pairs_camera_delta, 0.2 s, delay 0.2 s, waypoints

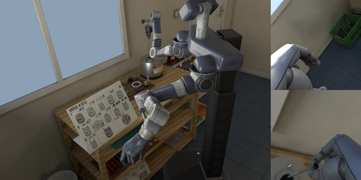R 114 -468 1903, 6 83 56, -39 -49 78, 0, tips 15 36 124, 16 54 126, 6 45 63, -10 43 56, -22 41 51. L -5 292 908, 9 85 52, 93 -26 27, 45, tips 15 -17 124, 24 -76 126, 7 -77 125, -10 -40 66, -21 -39 60. Base. Camera 979, -8 -85 -52

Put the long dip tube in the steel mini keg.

R: position x=+64 y=-31 z=+38 rotation rx=+0.3 ry=+0.4 rz=+0.2 thumb thumb_x=+1 thumb_y=+13 thumb_z=-4 index index_x=+2 index_y=-12 index_z=-4 middle middle_x=+0 middle_y=+0 middle_z=+0 ring ring_x=+0 ring_y=+0 ring_z=+0 little little_x=+1 little_y=+0 little_z=+0 | L: position x=-1 y=+1 z=+0 rotation rx=+0.1 ry=+0.4 rz=+0.0 grip=+1 thumb thumb_x=+0 thumb_y=-1 thumb_z=+0 index index_x=+0 index_y=+0 index_z=+0 ring ring_x=+0 ring_y=+0 ring_z=-1 little little_x=+0 little_y=+0 little_z=+0 | base forward=+0 left=+0 turn_left=+0.1
